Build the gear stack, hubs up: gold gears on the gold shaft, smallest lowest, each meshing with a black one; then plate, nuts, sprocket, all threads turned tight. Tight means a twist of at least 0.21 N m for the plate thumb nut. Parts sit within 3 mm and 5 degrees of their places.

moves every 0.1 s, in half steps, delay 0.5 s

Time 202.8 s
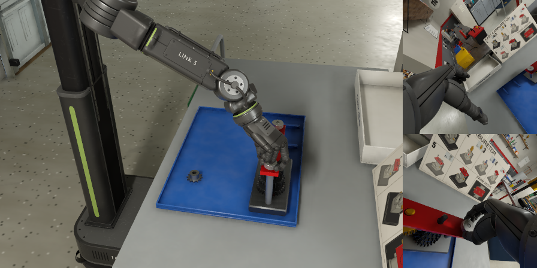C535 R533659450500600500582500443020t509524604i521555605m506557605r491536547l482535543e450578479 L532575552500600500402500522081t513510603i518411604m503410605r489410602l476412586e497518632

Rt502492500i500508500m500507500r500500501l500498502
Rt503493500i499508500m500505500r500498505l500499502
Rt504495500i499505500m499503500r500499504l500498505
Ri499501500l500499503
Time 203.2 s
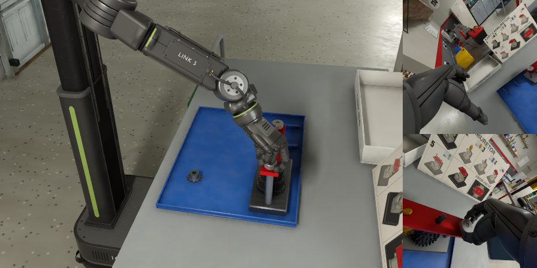C535 R533659450500600499582500442024t508521604i521557605m506558605r491536547l482535543e450578478 L532575552500600500403500522081t513510603i518411604m503410605r489410602l476412586e497518632

Rt502500500r500500502
Rl501500501
Rr500500502
Rr500500502l501500501
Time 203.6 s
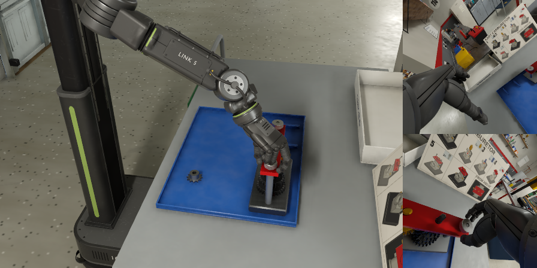C535 R533659450500600499582500442037t510515604i521564605m506564605r492534550l482534545e450578479 L532575552500600500402500522081t513510603i518411604m503410605r489410602l476412586e497518633

Rl500500501
Rl500500501
Rr500500501l500500502
hold
R496498503r500499501
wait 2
R497498505500488500500
R497498507502474500500
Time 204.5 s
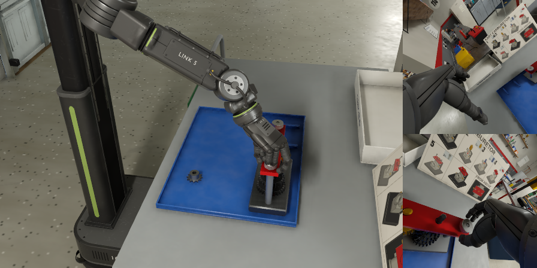C535 R533659450500600499582500442038t512514604i520565605m505565605r492534555l482533550e450578479 L532575552500600500402500522081t513510603i518411604m503410605r489410602l476412586e497518633

R497498507502458500500
R497498507500446500500
R499496506500440500500
R499496506500440500500
R499496506500450498500
R499498506502462498500
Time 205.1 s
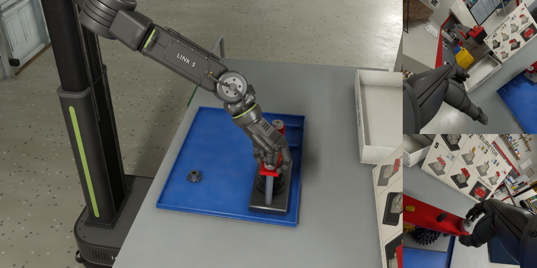C535 R533660450500600500586500448038t512514604i520565605m505565605r492533556l482533550e449578478 L532575552500600500402500522081t513510603i518411604m503410605r489410602l476412586e497518633

R499498504500478498500
hold
hold
R497496505
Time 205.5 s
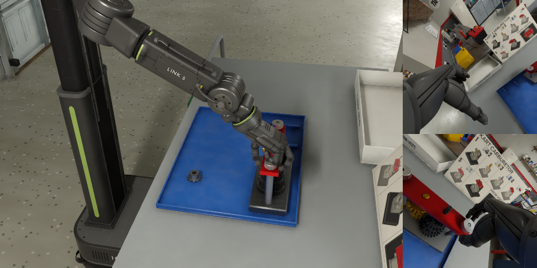C535 R533660450499600500598501480038t512514604i520565605m505565605r492533556l482533550e448583479 L532575552500600500402500522081t513510603i518411604m503410605r489410602l476412586e497518633

hold
hold
Rt500502500i500497500m500498500
Rt500508500i500492500m500492500
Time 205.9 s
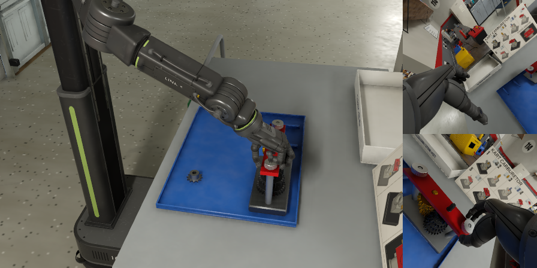C535 R533660451500600500600500498038t512514604i520565605m505565605r492533556l482533550e449586479 L532575552500600500402500522081t513510603i518411604m503410605r489410602l476412586e497518633

Rt500511500i500488500m500489500
Rt501503500i499499500m500499500
Rt501511497i499496498m500496498r500501498l500500498
Rt503522493i498491497m500491496r500500497
Rt502524491i499488496m500488495l501500498
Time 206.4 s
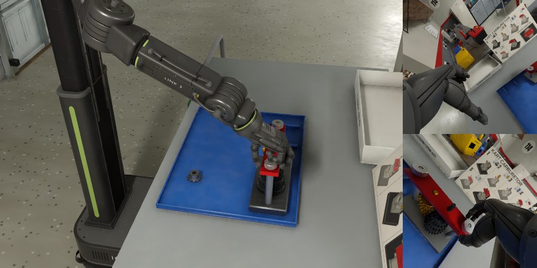C535 R533660451500600500600500498037t512514604i520564605m505564605r492533556l482533550e448586479 L532575552500600500402500522081t513510603i518411604m503410605r489410602l476412586e497518633

Rt501517494i499491498m500491497r500500498l501501498
Rt501519494i499489498m499489497r500500498
Rr500500498l500500498
Ri498490497r500500498l500500498
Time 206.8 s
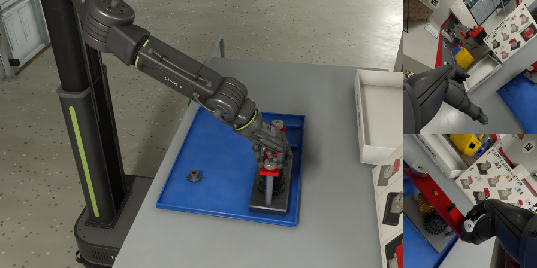C535 R533660451500600500600500498024t513522604i520557605m505559605r492534555l482533550e448586479 L532575552500600500402500522081t513510603i518411604m503410605r489410602l476412586e497518633

hold
R498498502500502500500t501518494i498492497m500491497r500500498l500500498
R498496502500520500500
R500496500500538500500
R500496500498552500500t501519494r500501499l500501499
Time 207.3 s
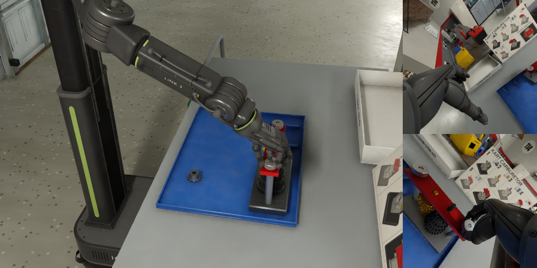C535 R533660451500600500600500498020t513524604i521555605m504557605r492534551l482534546e448586479 L532575552500600500402500522081t513510603i518411604m503410605r489410602l476412586e497518633

R500496498498554500500t502520493i499491497m500490496r500501499l500501499e516460500
R497496496500554500500t504524491i498490497m500488495
R497496496500550500500t507526489i498489496m500486494r500501499l500501499e513478504
R495496495500542500500t508528489
R495496497498534498500t509527489
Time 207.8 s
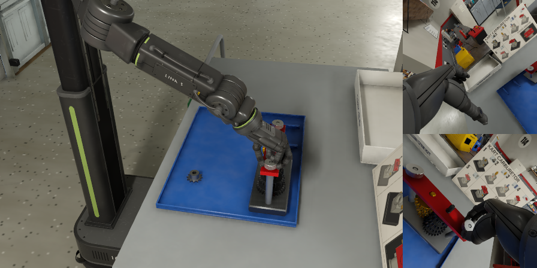C535 R533660451500600500599500487020t512523604i520555605m505557605r492534549l482534544e448584479 L532575552500600500402500522081t513510603i518411604m503410605r489410602l476412586e497518633

R495494497498522498500t511527489r499501499
hold
Rt512525490i498490497
Rt512524491i498491497m498488495
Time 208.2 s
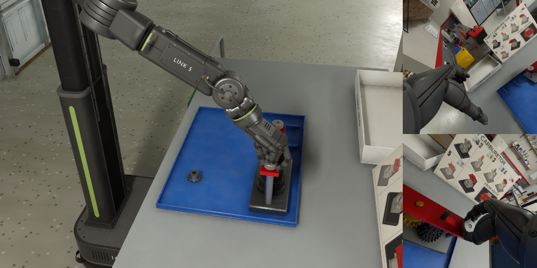C535 R534660451500600501590501456019t508524604i520554604m506557605r492535548l482535543e450578479 L532575552500600500402500522081t513510603i518411604m503410605r489410602l476412586e497518633

Rt513523491
Rt510518495i498493498m499491497
Rt503506499i499498499m501497499
Rt499500500i499500500m501501500
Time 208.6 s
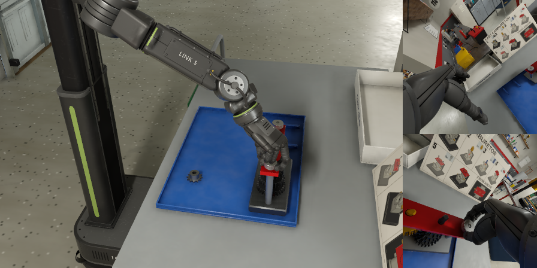C535 R534660451500600500582500443019t507524603i521554604m506557605r491536547l481535543e450578479 L532575552500600500402500522081t513510603i518411604m503410605r489410602l476412586e497518632

Rt499499500i500501500m501502500
Rt500499500i500501500m500502500
Rt500498499i500502499m500503500
Rt501494500i499505500m500506500r500499501l500500501
Rt503492500i499509500m500506500l500500502
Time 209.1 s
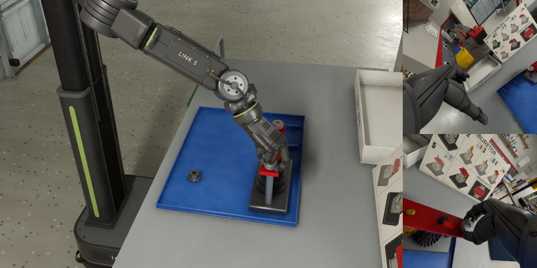C535 R534659450500600500582500443020t508523604i522554605m506557605r491536547l481535543e450578479 L532575552500600500402500522081t513510603i518411604m503410605r489410602l476412586e497518633

Rt504494501i499506501m499503501r500499505l500499503
Rt504497500m499501500l501498505
Ri499500500l501498503
Rt502500500i499500500r501498503
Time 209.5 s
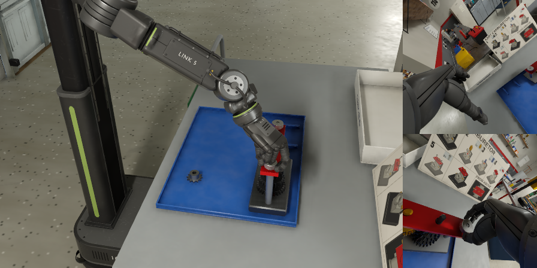C535 R533659450500600500582500442025t507521604i522557605m506559605r491536547l481535543e450577479 L532575552500600500402500522081t513510603i518411604m503410605r489410602l476412586e497518633

Rr501499503l500500501
hold
Rr500500501l500500501
Rr499501501l501499502
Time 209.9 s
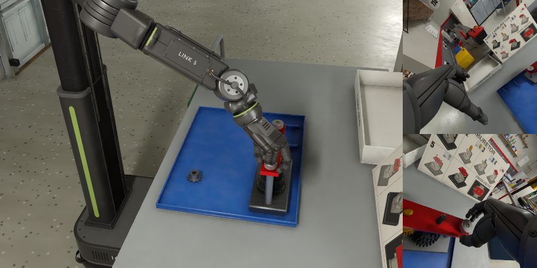C535 R533659450500600500582500442038t511514604i521565605m505564605r491534551l481534546e450577479 L532575552500600500402500522081t513510603i518411604m503410605r489410602l476412586e497518633

R498494502
R497478505
R497460509500498500500
R502452526500490502500
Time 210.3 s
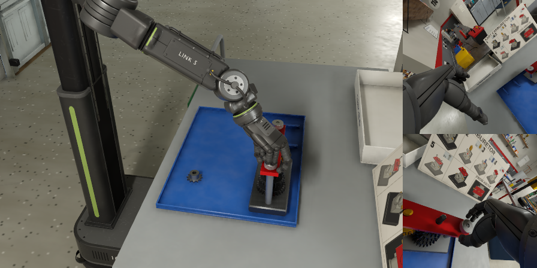C535 R533659450500600500582500442038t513514604i520565605m505564605r492533555l482533549e450577479 L532575552500600500402500522081t513510603i518411604m503410605r489410602l476412586e497518633

R507458545500482502500
R515474571500470500500
R517488586500464500500
R519496596500460500500
R519498598502458500500e515494506
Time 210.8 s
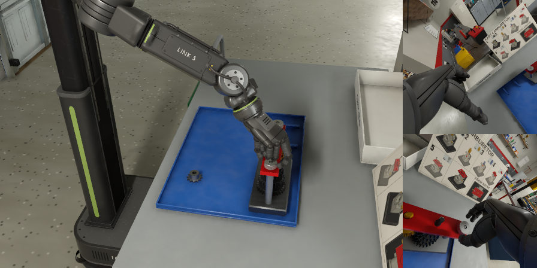C535 R533655450500600500582500443038t513514604i520565605m505564605r491534555l482532550e449576478 L532575552500600500402500522081t513510603i518411604m503410605r489410602l476412586e497518633

R520498600502458500500e524494508
R519498598502458500500
R518500592500460500500
R515504583500466500500
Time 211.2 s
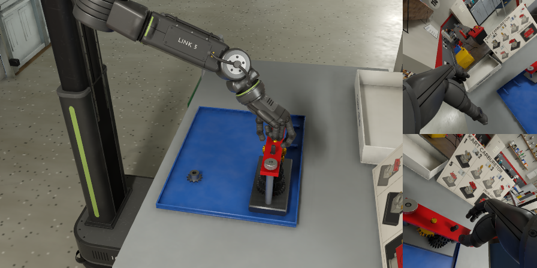C535 R536651463500600500591500459038t513514604i520565605m505564605r491534555l482532550e447574477 L532575552500600500402500522081t513510603i518411604m503410605r489410602l476412586e497518633

R509520559500476500500
R503536534502486500500
R500542514
R497536507
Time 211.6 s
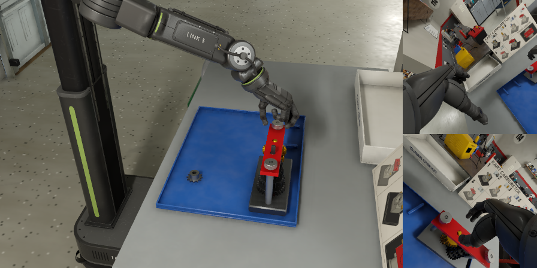C535 R541651480500600500599500485038t513514604i520565605m505564605r491534555l482532550e450573478 L532575552500600500402500522081t513510603i518411604m503410605r489410602l476412586e497518633

R496522503
hold
hold
hold
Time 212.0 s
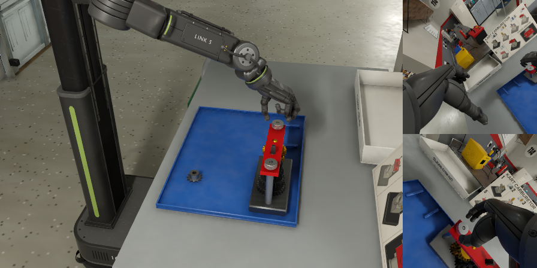C535 R543656489500600500600500499038t513514604i520565605m505564605r491534555l482532550e454574480 L532575552500600500402500522081t513510603i518411604m503410605r489410602l476412586e497518633

hold
hold
hold
R498498502
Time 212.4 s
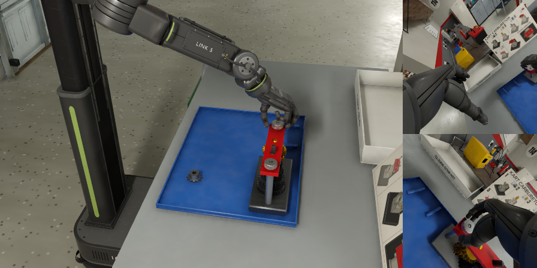C535 R543660490500600501600500499038t513514604i520565605m505564605r491534555l482532550e455577481 L532575552500600500402500522081t513510603i518411604m503410605r489410602l476412586e497518633

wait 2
Rt500502500i500497500m500498500
R498498502t500508500i500492500m500492500
Rt500511500i500488500m500489500
Rt500504500i500497500m500497500
Rt501508498i499496499m500497499r500500499l500500499
Rt502520494i499492497m500492496r500500497l500500498
Rt503530488i498486495m499486494
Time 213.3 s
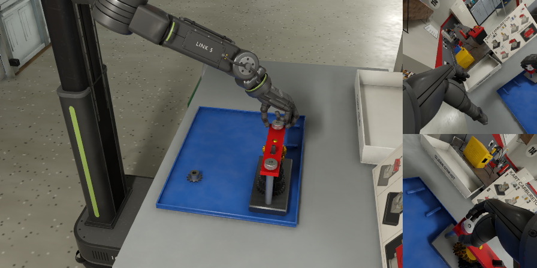C535 R543660489500600501600500499036t513515604i520563605m505563605r491534555l482532550e456577481 L532575552500600500402500522081t513510603i518411604m503410605r489410602l476412586e497518633

Ri498486495l501500498
Rt504529488i498485495m499485494r500500498l501501498
Rr500500498
Ri498485495r500500498l500500498
Rr500500498l500500498
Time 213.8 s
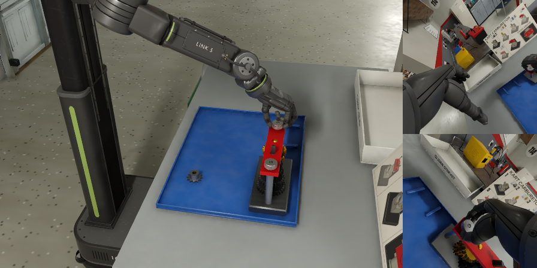C535 R543660489500600501600500499022t513522604i520556605m505557605r491534554l482533549e456577481 L532575552500600500402500522081t513510603i518411604m503410605r489410602l476412586e497518633

Ri498486496m500487495r500500498
Rt504528489i498487496r500501498l500501498
R499498504498504500500t504527489m501488495r500501498
R498498502498522502500t503525490i498488496
R498498502500542502500t503524491m500489496r500501499l500501499
R498498500500558500500i498489496r500501499e507506505
R498498498498562498500t505523492
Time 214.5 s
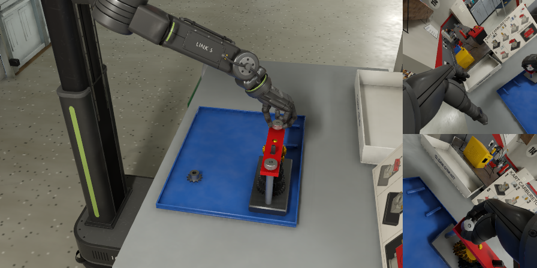C535 R543660489500600501600500499020t512523604i520555605m504556604r492534550l482533545e456577481 L532575552500600500402500522081t513510603i518411604m503410605r489410602l476412586e497518633

R497498496498560498500t507522492i497490497r500501499
R497498494498556498500
R495498497500548500500
R496498499500538500500t509521493m500490496
